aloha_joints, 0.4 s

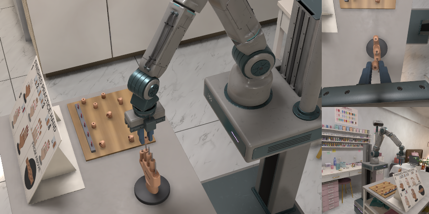R joints 5 21 24 118 -12 43 112, 472 112 246, 1 0 -100, -100 -9 -1, 16. Torso joints 604. Base. Camera 796 1143 1470, -24 -66 -71, -93 35 -1
[0.085, 0.359, 0.416, 2.062, -0.216, 0.755, 1.949, 0.14, 0.604, 0.000, 0.000, 0.000]

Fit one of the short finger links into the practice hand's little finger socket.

[-0.007, 0.389, 0.456, 2.039, -0.249, 0.760, 2.099, 0.08, 0.605, 0.000, 0.000, 0.000]
